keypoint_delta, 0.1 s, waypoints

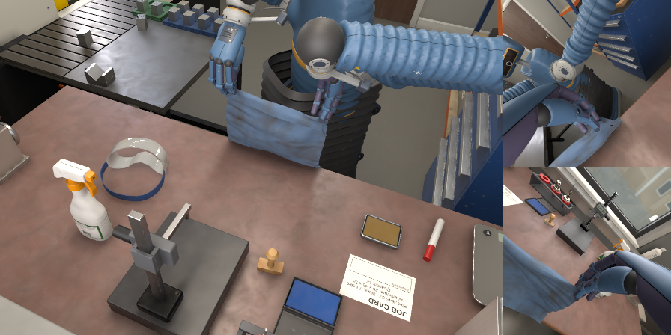R -25 551 791, 1 100 3, -44 3 -90, 0, tips 14 32 144, 23 44 142, 7 46 142, -11 42 138. L 192 552 697, -2 100 -5, -47 -5 -88, 0, tips 14 -35 143, 23 -48 142, 6 -48 141, -11 -43 138. Camera 769, 3 73 69, 100 -4 0

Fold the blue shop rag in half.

R487529468504499508500500500t502517498i497490495m499495497r500500500 L488528468500500504500499503t501484498i498509496m500505498r500499500
